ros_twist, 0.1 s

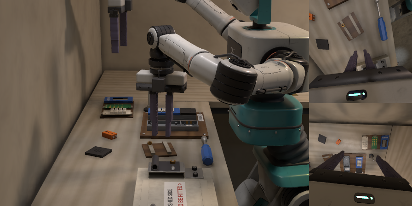R 500 -200 267, 0 0 -100, -19 -98 0, 128. L 383 216 102, 0 0 -100, -96 28 0, 25. Base. Camera 471 1493 560, -5 -96 -28, -100 5 0

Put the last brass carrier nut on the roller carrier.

right_twist: {linear: {x: 0.000, y: 0.000, z: 0.000}, angular: {x: 0.00, y: 0.00, z: 0.00}}
right_gripper: {position: 0.128}
left_twist: {linear: {x: 0.034, y: -0.164, z: 0.000}, angular: {x: 0.03, y: 0.02, z: 1.69}}
left_gripper: {position: 0.028}
cmd_vel: {linear: {x: 0.000, y: 0.000}, angular: {z: 0.00}}
